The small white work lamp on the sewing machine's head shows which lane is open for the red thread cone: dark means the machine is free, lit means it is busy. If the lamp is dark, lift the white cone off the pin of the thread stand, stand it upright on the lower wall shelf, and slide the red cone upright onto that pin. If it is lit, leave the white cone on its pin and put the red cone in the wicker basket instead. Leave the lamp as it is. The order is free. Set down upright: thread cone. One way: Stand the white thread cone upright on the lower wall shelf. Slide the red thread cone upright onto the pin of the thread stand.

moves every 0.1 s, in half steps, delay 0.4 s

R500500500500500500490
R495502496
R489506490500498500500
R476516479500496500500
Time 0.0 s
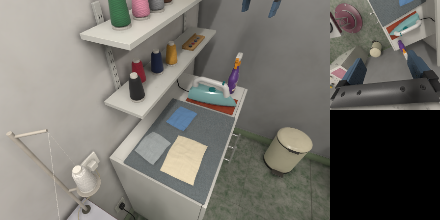C544 R586557433500600500431500573094e679523309

R461524467502494501500
R444534454501494503500
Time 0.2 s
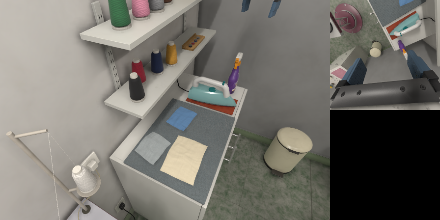C544 R585557433500600500431500573088e679523309

R433542444503496503500
R424548439504500506500
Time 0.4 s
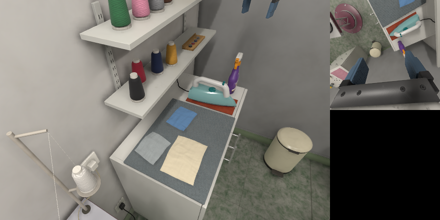C544 R583559431500600500430500572084e679523308

R423548436506504506500
R423546436507508509500
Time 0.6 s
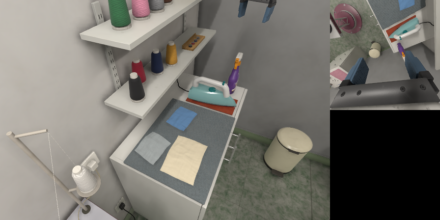C544 R578562426499600501429499570084e678523306

R421548435509512512500
R421546435507516515500
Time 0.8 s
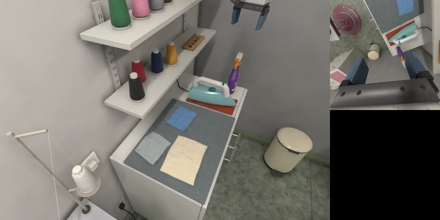C544 R570567420498600502428497570084e677523304

R421546435507516517500
R421546435507516517500
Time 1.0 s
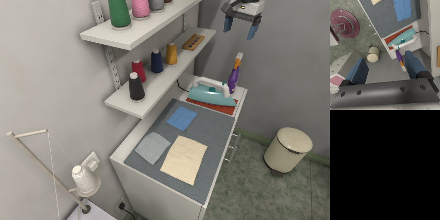C544 R561572413495600505430493571084e676522302

R421550437505518517500
R421546437504518518500
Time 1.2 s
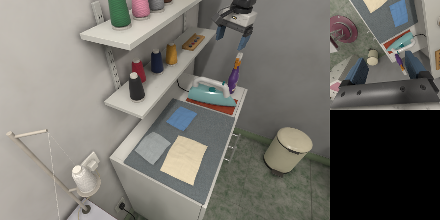C544 R555576408492599508434489574084e676522301

R421546435503518520500
R421546435501516520500
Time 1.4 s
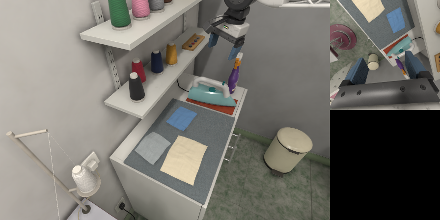C544 R545582399485598512441482578084e675522298

R421546435499516521500
R419546435499516521500
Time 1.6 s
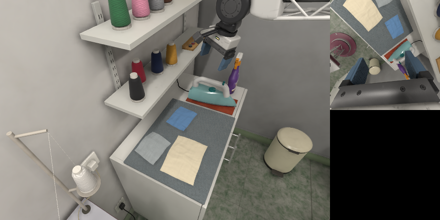C544 R536587393480597515447477582084e674523296

R419546435497516520500
R421548435496516522500
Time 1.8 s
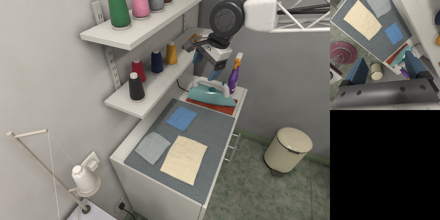C544 R528592386474595517454473585084e672523295

R421546435494516523500
R421544435494516523500
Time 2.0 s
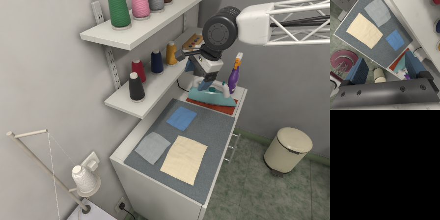C544 R522596380470594518460471587084e671523295

R421546435493516521500
R421546435490516522500
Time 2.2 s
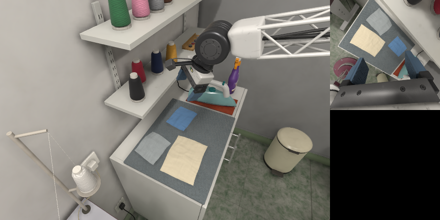C544 R511602372462591519469468590084e667524294

R419548435490516522500
R419548435489516524500
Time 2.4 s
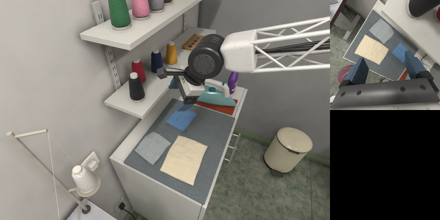C544 R503607365456588519477468592084e663525293

R421546435487514523500
R421544435486514522500
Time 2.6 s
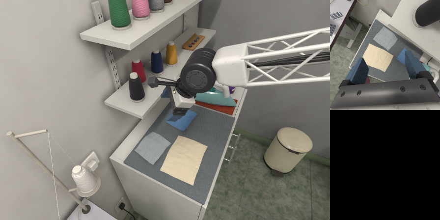C544 R494612358451585519486470594084e659527293

R421546435486514522500
R421546435486512522500
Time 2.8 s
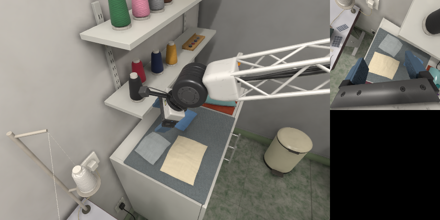C544 R486617351445581519494473596084e654528293

R420544433484512522500
R421546435484510520500
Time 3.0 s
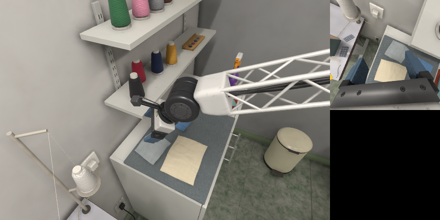C544 R479621345441579519499476597084e651529292

R421546435485508518500
R421546437486504514500
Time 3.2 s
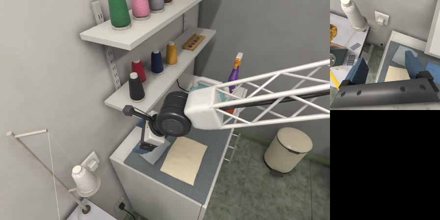C544 R469627337435574517507483598084e643533291

R419544441490502511500
R420540456493500508500
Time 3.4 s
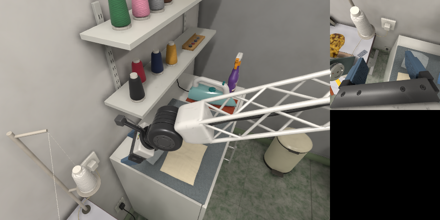C544 R461631330430570516512490599084e636535290

R427534478496500505500
R443522494
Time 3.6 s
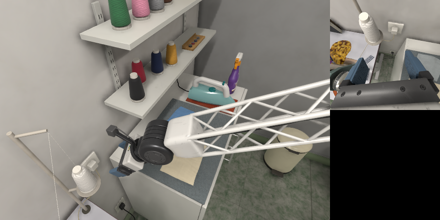C544 R452636323427567514515496599084e629539289

R461514501
R480506501
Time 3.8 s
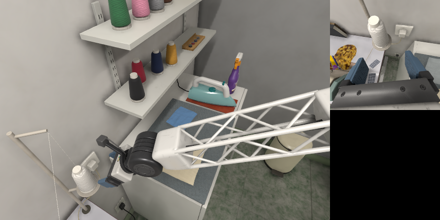C544 R444641318425565512515499599084e622543289

hold
hold
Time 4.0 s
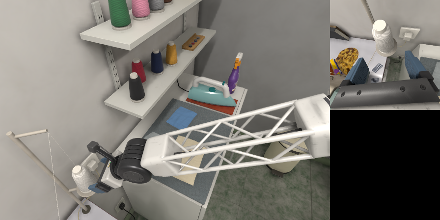C544 R437643317425565512515500599084e616546289

hold
hold
